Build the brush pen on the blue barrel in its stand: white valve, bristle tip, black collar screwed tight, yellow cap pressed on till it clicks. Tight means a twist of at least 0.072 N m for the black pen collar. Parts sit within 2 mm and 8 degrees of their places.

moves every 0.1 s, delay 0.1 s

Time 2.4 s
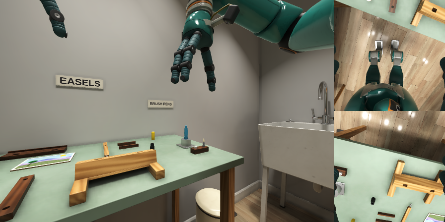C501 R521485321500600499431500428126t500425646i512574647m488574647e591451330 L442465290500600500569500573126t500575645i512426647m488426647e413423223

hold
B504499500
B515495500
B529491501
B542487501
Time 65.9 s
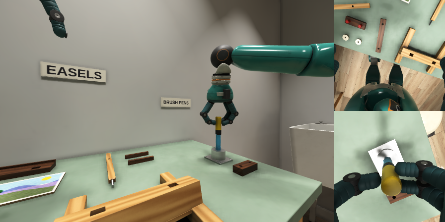C500 R548514359503598520599494513019t500481627i512515630m488517630e612472315 L441463289500600500569500572126t500575645i512426647m488426647e412421222

R500489500t500483509i500520508m500518508
R500478500499500500500
R500467499498500500500t500493506i500508506m500509506e495490505
R500463491493500501500e494481504
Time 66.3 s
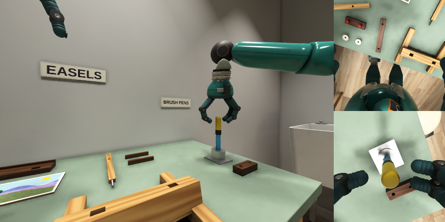C500 R548507359503598520599494513055t500463636i512536637m488536637e610470317 L441463289500600500569500572126t500575645i512426647m488426647e411421222

R499465482489500502500e495476501
R499471474488500502500e497477498
R499481471489500501500e501483495
R499488476493500501500t500499500e501490496
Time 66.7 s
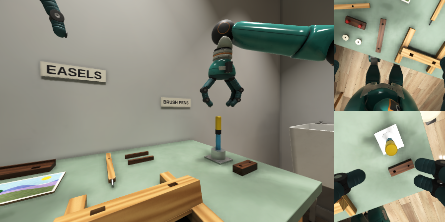C500 R548493350501600505599499514059t500462637i512538639m488538638e609461316 L441463289500600500569500572126t500575645i512426647m488426647e412421222

R500494485496500500500e502496497
R500498493e501497498
hold
R500500500
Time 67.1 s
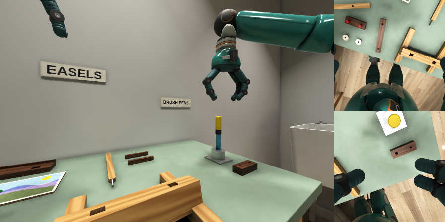C500 R548490344500600500599500514060t500461638i512538639m488538638e610460315 L441463289500600500569500572126t500575645i512426647m488426647e411421222

hold
hold
hold
hold
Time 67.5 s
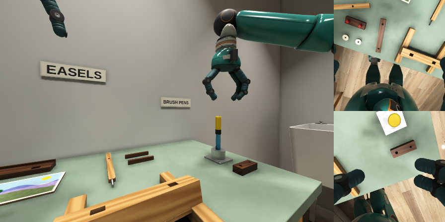C500 R548490344500600500599500514060t500461637i512538639m488538638e610459315 L441463289500600500569500572126t500575645i512426647m488426647e411421222

hold
hold
hold
hold
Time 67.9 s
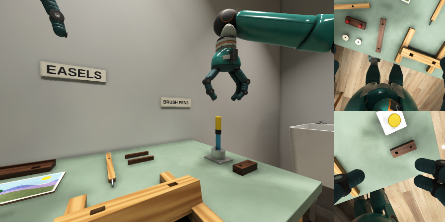C500 R548490345500600500599500514060t500461637i512538639m488538638e610459315 L441463289500600500569500572126t500575645i512426647m488426647e411421222

done
